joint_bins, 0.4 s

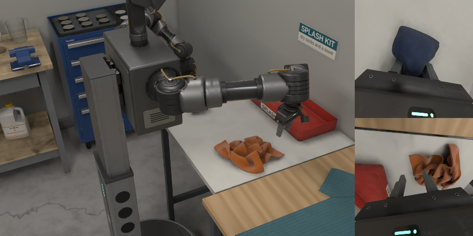R joints 95 27 -112 87 -64 13 43, 564 -201 972, -5 16 -99, -95 -31 0, 44. L joints 81 60 -122 111 -35 0 -135, 399 314 855, 1 -42 -91, -100 -3 0, 44. Torso joints 821. Base. Camera -326 -1337 1990, 29 78 -56, 92 -38 -5

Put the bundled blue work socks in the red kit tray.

128 128 128 128 128 128 128 103 128 128 128 128 128 128 128 64 128 128 128 128
